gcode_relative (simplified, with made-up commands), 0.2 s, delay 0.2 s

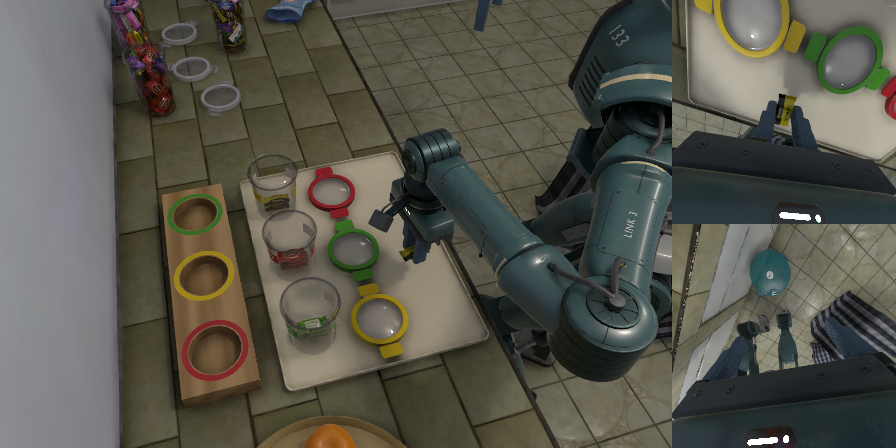R 371 -190 194, 0 0 -100, 0 -100 0, 110. L 286 371 71, -1 0 -100, 80 -60 -1, 22. Base. Camera 146 897 772, 31 -56 -77, -88 -48 0

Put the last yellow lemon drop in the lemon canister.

T2 G91 G1 X41.8 Y-1.9 Z19.3 A0.1 B0.0 C-1.7 S14.3
